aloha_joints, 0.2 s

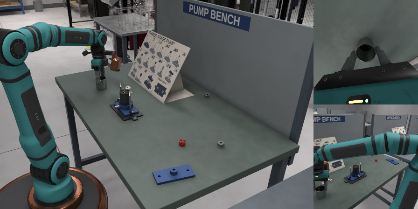R joints -31 -12 118 0 74 77, 454 238 61, 0 0 -100, 71 70 0, 58. Camera -152 -1163 694, 51 72 -47, 82 -57 0
[-0.546, -0.214, 2.059, -0.003, 1.298, 1.339, 0.52]

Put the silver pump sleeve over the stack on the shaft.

[-0.545, -0.215, 2.053, -0.002, 1.306, 1.338, 0.43]
